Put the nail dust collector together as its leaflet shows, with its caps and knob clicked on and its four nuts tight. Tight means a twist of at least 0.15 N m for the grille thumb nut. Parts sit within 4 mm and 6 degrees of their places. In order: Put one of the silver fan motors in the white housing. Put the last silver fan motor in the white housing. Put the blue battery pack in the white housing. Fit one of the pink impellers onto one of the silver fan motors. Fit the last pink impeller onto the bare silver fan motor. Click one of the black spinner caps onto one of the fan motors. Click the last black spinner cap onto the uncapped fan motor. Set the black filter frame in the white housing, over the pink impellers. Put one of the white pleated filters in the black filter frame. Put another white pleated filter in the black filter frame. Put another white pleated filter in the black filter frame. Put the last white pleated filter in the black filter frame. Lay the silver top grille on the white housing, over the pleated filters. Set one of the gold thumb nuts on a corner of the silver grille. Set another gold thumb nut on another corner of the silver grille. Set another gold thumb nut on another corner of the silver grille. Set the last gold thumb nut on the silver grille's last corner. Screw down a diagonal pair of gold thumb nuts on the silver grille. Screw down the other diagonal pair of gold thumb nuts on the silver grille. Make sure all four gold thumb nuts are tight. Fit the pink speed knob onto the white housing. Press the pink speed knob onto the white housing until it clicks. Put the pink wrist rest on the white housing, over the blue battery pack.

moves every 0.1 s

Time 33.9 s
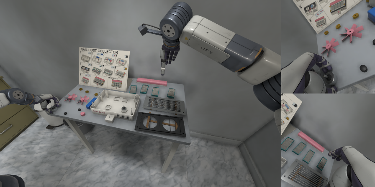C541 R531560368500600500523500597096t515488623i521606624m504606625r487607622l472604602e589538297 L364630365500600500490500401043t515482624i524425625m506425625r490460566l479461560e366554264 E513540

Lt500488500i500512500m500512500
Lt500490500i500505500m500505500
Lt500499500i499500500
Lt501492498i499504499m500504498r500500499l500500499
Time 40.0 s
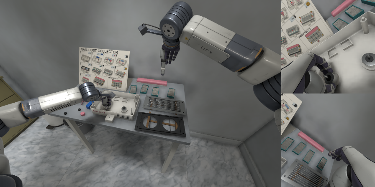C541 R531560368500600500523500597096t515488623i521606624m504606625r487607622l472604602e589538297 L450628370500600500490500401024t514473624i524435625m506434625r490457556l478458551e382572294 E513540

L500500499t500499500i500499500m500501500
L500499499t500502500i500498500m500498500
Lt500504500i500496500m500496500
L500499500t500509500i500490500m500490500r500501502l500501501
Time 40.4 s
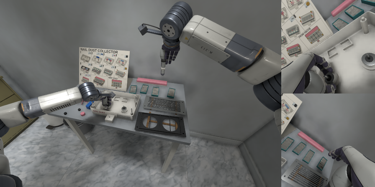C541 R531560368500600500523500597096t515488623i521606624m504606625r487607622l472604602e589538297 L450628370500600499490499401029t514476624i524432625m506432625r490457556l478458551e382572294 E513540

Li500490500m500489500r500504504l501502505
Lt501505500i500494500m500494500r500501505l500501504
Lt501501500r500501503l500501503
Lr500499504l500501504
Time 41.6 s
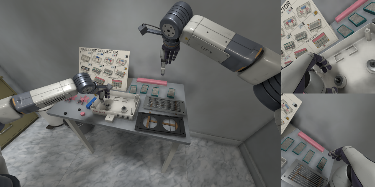C541 R531560368500600500523500597096t515488623i521606624m504606625r487607622l472604602e589538297 L448615370500600499489499401050t515485625i524421626m506420626r490460566l479461560e380568293 E513540

L479473506500505500500t500527499i500473499m500473500
L473479507500506500500
L468487508500507500500
L467494508501508500500
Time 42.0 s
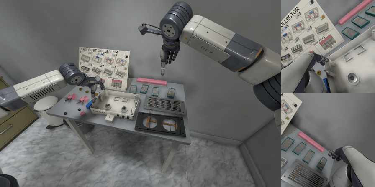C541 R531560368500600500523500597096t515488623i521606624m504606625r487607622l472604602e589538297 L440606372500600499482499402096t515510623i524394624m506394626r490460566l479461560e377564288 E513540

L467501508501508500500t500501500
L469506508500508500500
L472511508500506500500
L479514506500505500500
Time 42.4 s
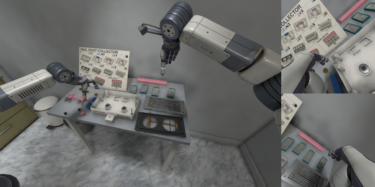C541 R531560368500600500523500597096t515488623i521606624m504606625r487607622l472604602e589538297 L427608376500600500471500404096t515512623i524394624m506394626r490460566l479461560e374562284 E513540

L484517504500504500500
L489519503
L493520502500501500500
L496520501501501500500
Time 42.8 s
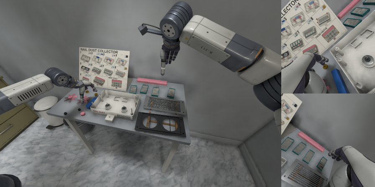C541 R531560368500600500523500597096t515488623i521606624m504606625r487607622l472604602e589538297 L421615377500600500467500406096t515512623i524394624m506394626r490460566l479461560e373563282 E513540

L499517500
L499513500
L500508500
hold
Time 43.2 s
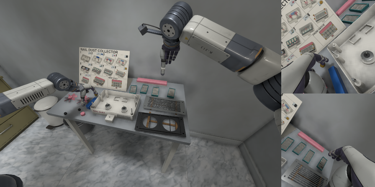C541 R531560368500600500523500597096t515488623i521606624m504606625r487607622l472604602e589538297 L421620377500600500466500406096t515512623i524394624m506394626r490460566l479461560e373564282 E513540

hold
hold
hold
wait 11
L500506500
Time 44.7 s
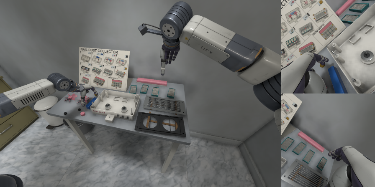C541 R531560368500600500523500597096t515488623i521606624m504606625r487607622l472604602e589538297 L421620377500600501466501406096t515512623i524394624m506394626r490460566l479461560e373564282 E513540

L500511501499501500500
L501515501
L501515501
L500514500
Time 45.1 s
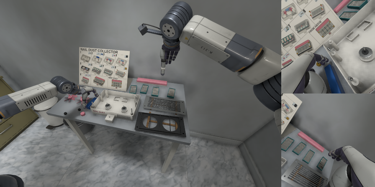C541 R531560368500600500523500597096t515488623i521606624m504606625r487607622l472604602e589538297 L421626378500600500466500406096t515512623i524394624m506394626r490460566l479461560e374566283 E513540

L500511500
L500507500
hold
hold
Lt500490502i500508502m500506500
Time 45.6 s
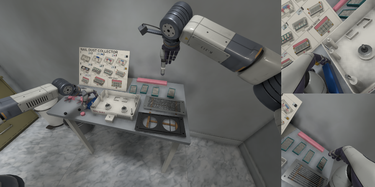C541 R531560368500600500523500597096t515488623i521606624m504606625r487607622l472604602e589538297 L421628378500600500466500406096t515512623i524394624m506394626r490460566l479461560e374566283 E513540

Lt500485501i500516501m500512499
Lt500492501m500511500
Lt500499500i500499500m500499500
Lt501484503i499503502m500502501r500500499l500500499
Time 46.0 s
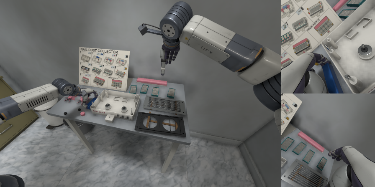C541 R531560368500600500523500597096t515488623i521606624m504606625r487607622l472604602e589538297 L421629378500600500466500406088t515506624i524403625m506402625r490460566l479461560e374566283 E513540

Lt501468501i499511502m500510500r500500497l500500497
Lt502459498i498520502m500519499l501500497
Lt502462498i499522502m500520499r500500497
Lt502463497i499523502m500521499r500500497l501499497
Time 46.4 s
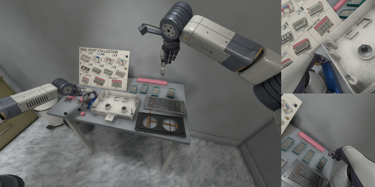C541 R531560368500600500523500597096t515488623i521606624m504606625r487607622l472604602e589538297 L421628378500600500466500406084t515500625i524401625m506401626r490460562l479461557e374566283 E513540

hold
Lr500500497l500500498
Lr500499497l500500498
L500495499
L500486499r500499498l500499498
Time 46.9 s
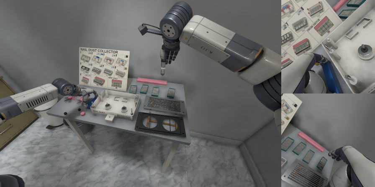C541 R531560368500600500523500597096t515488623i521606624m504606625r487607622l472604602e589538297 L421628378500600500466500406084t515501625i524402626m506402626r490459558l479460553e374566283 E513540

L500472501500501500500
L501459501e498488499
L506455508500507500500t502462498r499499499l500499499
L515462519500516500500
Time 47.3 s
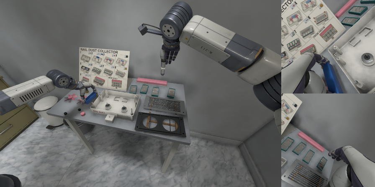C541 R531560368500600500523500597096t515488623i521606624m504606625r487607622l472604602e589538297 L422615379500600500462500407084t515501625i524402626m506402626r490458557l478459552e374563284 E513540

L524476530500525500500
L528489537500529500500
L530497537500531500500
L531499532500532500500
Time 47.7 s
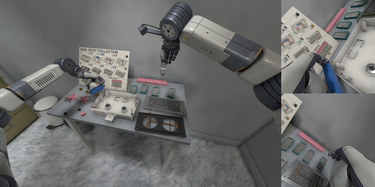C541 R531560368500600500523500597096t515488623i521606624m504606625r487607622l472604602e589538297 L430609390500600499436499423084t515501625i524402626m506402626r490458556l478458551e385568300 E513540

L533499523501532500500
L535499514501532501500
L538500504501533501500
L540499494500533501500
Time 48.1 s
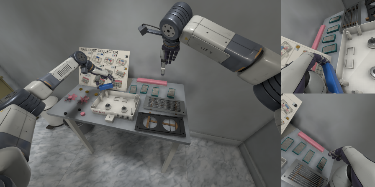C541 R531560368500600500523500597096t515488623i521606624m504606625r487607622l472604602e589538297 L446608398499600500407499463084t515501625i524402626m506402626r490458556l478458551e402570314 E513540

L542500485500532500500
L542500480500531500500e524498515
L539505480500529500500
L532512483500525500500
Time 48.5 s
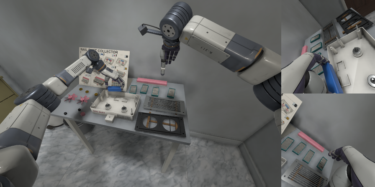C541 R531560368500600500523500597096t515488623i521606624m504606625r487607622l472604602e589538297 L462609391499600500400499506084t515501625i524402626m506402626r490458556l478458551e412569320 E513540

L522522488499517500500
L512529493499509500500
L505530497
L501525500
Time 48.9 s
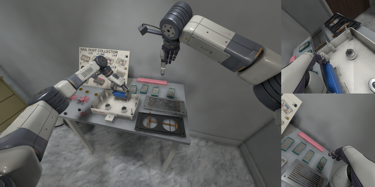C541 R531560368500600500523500597096t515488623i521606624m504606625r487607622l472604602e589538297 L468618388499600500402499522084t515501625i524402626m506402626r490458556l478458551e417574322 E513540

L500516500500500500500
L500507500
hold
hold
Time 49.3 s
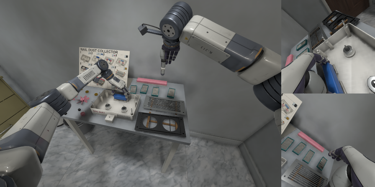C541 R531560368500600500523500597096t515488623i521606624m504606625r487607622l472604602e589538297 L468623388499600500402499522084t515501625i524402626m506402626r490458556l478458551e418576321 E513540

L500499499505500500500
L500499498510501500500
L499499497513501500500
L499499497513501500500
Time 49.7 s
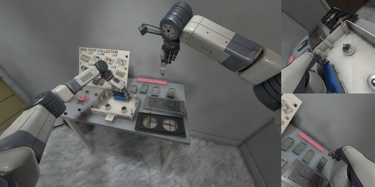C541 R531560368500600500523500597096t515488623i521606624m504606625r487607622l472604602e589538297 L468623388499599510403497522084t515501625i524402626m506402626r490458556l478458551e412577319 E513540

L500501498
L500503499503500500500
hold
L500501500
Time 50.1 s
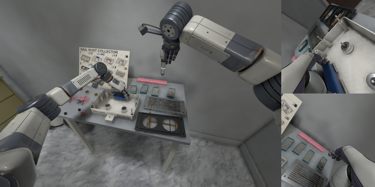C541 R531560368500600500523500597096t515488623i521606624m504606625r487607622l472604602e589538297 L468624388499598517403495522084t515501625i524402626m506402626r490458556l478458551e409578316 E513540

L502500497e497497499
L503500495
L503499495
L502499498
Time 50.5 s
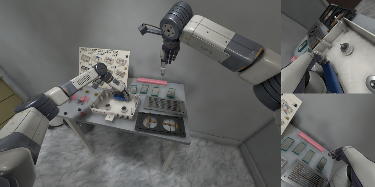C541 R531560368500600500523500597096t515488623i521606624m504606625r487607622l472604602e589538297 L469624386499598517403495522084t515502625i524403626m506403626r490458556l478458551e408577316 E513540

L501501500498500500500
L501503501496500500500
L501505502493500499500
L500506503492501499500
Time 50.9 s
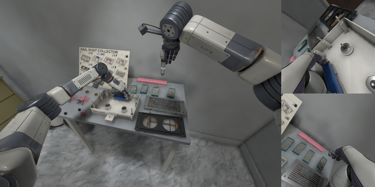C541 R531560368500600500523500597096t515488623i521606624m504606625r487607622l472604602e589538297 L469625387499599513402496522084t515502625i524403626m506403626r490458556l478458551e410578317 E513540

L500505504491501499500
L500504505491500500500
L500502503494500500500
L500502501
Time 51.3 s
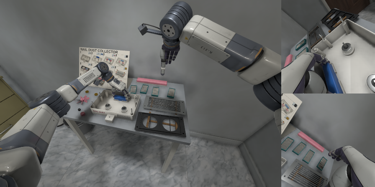C541 R531560368500600500523500597096t515488623i521606624m504606625r487607622l472604602e589538297 L468627388500600502403500522084t515502625i524403626m506403626r490458556l478458551e417577321 E513540

hold
hold
L500500500t501480501i499510501m500509500
L500499500t500501500i500501500m500501500
Lt500502500i500498500m500498500
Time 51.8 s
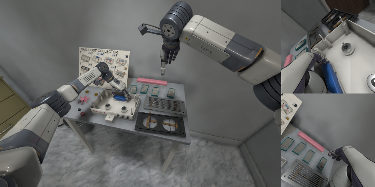C541 R531560368500600500523500597096t515488623i521606624m504606625r487607622l472604602e589538297 L468627388500600502403500523085t515503625i524402626m506402626r490458556l478458551e418577321 E513540

Lt500503500i500499501m500496500
Lt500506499i500498500m500492500r500501502l500501501
L500499500t500508498i500494498r500501504l500502504
Lt500505499i499494498l500501503
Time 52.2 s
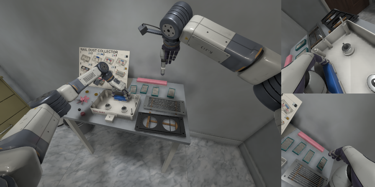C541 R531560368500600500523500597096t515488623i521606624m504606625r487607622l472604602e589538297 L469626388500600502403500523096t515510624i524400626m506395626r490459558l478460553e417577321 E513540

Li499492497r500501506l501502503
Li500495498l501502503
Li500499499r500500505
L500497500r500500502
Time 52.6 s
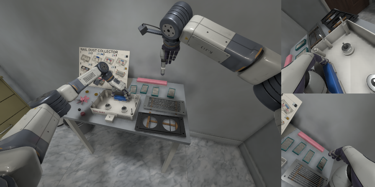C541 R531560368500600500523500597096t515488623i521606624m504606625r487607622l472604602e589538297 L468627388500600502403500523096t515512623i523397625m506394626r490460564l479462557e417577321 E513540

L500491500r500500502l501500501
L500484500
L500479500l500499501
L500479500
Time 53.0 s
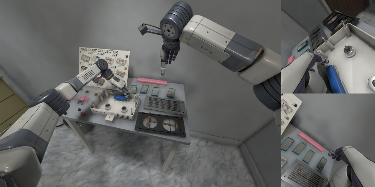C541 R531560368500600500523500597096t515488623i521606624m504606625r487607622l472604602e589538297 L468621388500600502403500523096t515512623i523398626m506394626r490460566l479462558e417575321 E513540

L500483500l500499501
L500490500
L500496500
hold
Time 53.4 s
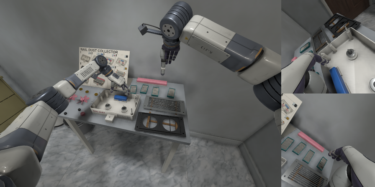C541 R531560368500600500523500597096t515488623i521606624m504606625r487607622l472604602e589538297 L468617388500600502403500523096t515512623i523398626m506394626r490460566l479461559e416573322 E513540

hold
hold
Li499496499m500507500
Li497496499m498531495
Li494497499m499554474
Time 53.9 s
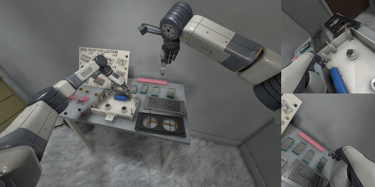C541 R531560368500600500523500597096t515488623i521606624m504606625r487607622l472604602e589538297 L468616388500600502403500523092t515512623i521395624m505416623r490460566l479461559e416573322 E513540

Li494499499m500550456
Li498499500m499529460
Li498499499m501509475
Li498500500m501502493
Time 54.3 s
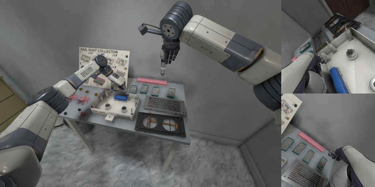C541 R531560368500600500523500597096t515488623i521606624m504606625r487607622l472604602e589538297 L468616388500600502403500523071t515512623i517397625m506456577r490460566l479461559e416573322 E513540

Lm501500495
L499498500t500495502i499505501
L497490500500499500500t500488501i500512501
L492480500500497500500t500488501i500513501
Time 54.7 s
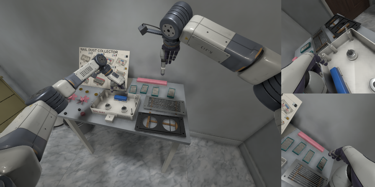C541 R531560368500600500523500597096t515488623i521606624m504606625r487607622l472604602e589538297 L468614388500600502402500522058t515504625i516406626m506456574r490460566l479461559e416573321 E513540

L476475500500490500500t500488500i500511500e478489492
L459476500500484500500t499489500i499511500e466488485
L445483500499479500500t500488500i500511500e459490478
L440490500499477499500t500495500i500503500
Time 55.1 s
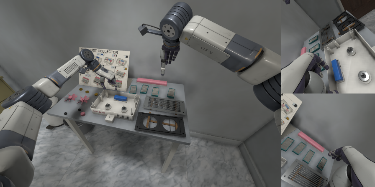C541 R531560368500600500523500597096t515488623i521606624m504606625r487607622l472604602e589538297 L451606388499600501400500500037t515490625i515419626m506456574r490460566l479461559e405569317 E513540

L438496501499476499500t501484499i501514499m500500498r500500498l500500499
L438498501500476500500t500497500i500502500m499500500r500500499l500500501
L437500501500476500500t500496500i500505500
L438502500500476500500t499504500i499495500m500500501r500500501
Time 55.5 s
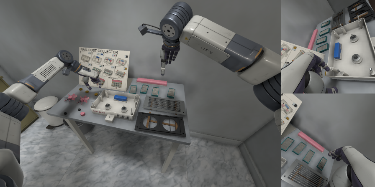C541 R531560368500600500523500597096t515488623i521606624m504606625r487607622l472604602e589538297 L427605388500600501405500467028t515484624i515424626m506456574r490460565l478461560e391568306 E513540

L439506501500476500500
L442511501500477500500t500502500
L451516501500481500500i500499500e485498483
L462521500500485500500e489500487
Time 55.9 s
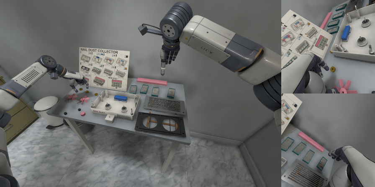C541 R531560368500600500523500597096t515488623i521606624m504606625r487607622l472604602e589538297 L407609389500600500417500444032t515486624i515421625m506456574r490460566l478461560e383567297 E513540

L474527500500490500500e494504492
L482532500500493500500e497507495
L490530500
L496524500500498501500
